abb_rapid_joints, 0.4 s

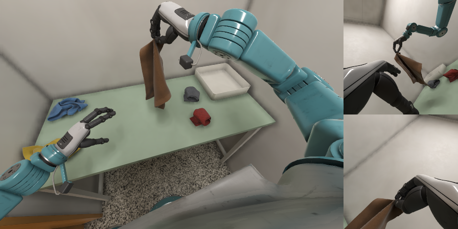R joints 68 52 -44 134 26 -62 54, 536 -143 1206, 69 27 -67, 62 24 74, 0, tips 16 43 122, 22 55 124, 4 54 124. L joints 25 58 -45 121 -17 10 69, 437 92 986, 42 -70 -58, -30 50 -81, 96, tips 15 12 123, 21 -105 124, 4 -106 125. Torso joints 308. Base. Head -22 52. Camera 138 -28 1356, 57 -23 -79, -38 -93 0
T_ROB_R: MoveAbsJ [68.0,51.6,-43.7,133.6,26.1,-61.5,53.9], vmax, fine, tool0;
T_ROB_R: g_MoveTo 0.0;
T_ROB_R: Set_thumb [16.2,42.5,122.2];
T_ROB_R: Set_index [21.7,55.4,124.3];
T_ROB_R: Set_middle [4.3,54.3,124.2];
T_ROB_L: MoveAbsJ [25.3,57.7,-45.3,121.1,-17.3,9.9,69.1], vmax, fine, tool0;
T_ROB_L: g_MoveTo 96.0;
T_ROB_L: Set_thumb [15.4,12.0,123.1];
T_ROB_L: Set_index [20.9,-105.4,124.3];
T_ROB_L: Set_middle [4.0,-106.3,125.1];
Set_torso [308.0];
Set_base [0.0,0.0,0.0];
Set_head [-22.0,52.1];

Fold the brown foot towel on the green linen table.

T_ROB_R: MoveAbsJ [68.7,44.9,-46.6,132.2,20.5,-66.1,54.6], vmax, fine, tool0;
T_ROB_R: Set_thumb [16.9,55.1,116.6];
T_ROB_R: Set_index [20.6,45.7,120.1];
T_ROB_R: Set_middle [4.0,50.5,122.2];
T_ROB_L: MoveAbsJ [23.7,58.3,-41.4,119.4,-20.0,14.2,73.1], vmax, fine, tool0;
T_ROB_L: Set_thumb [15.5,12.3,123.2];
T_ROB_L: Set_index [21.0,-105.6,124.2];
T_ROB_L: Set_middle [4.0,-106.5,125.1];
Set_base [0.2,-0.1,0.0];
Set_head [-21.9,52.1];
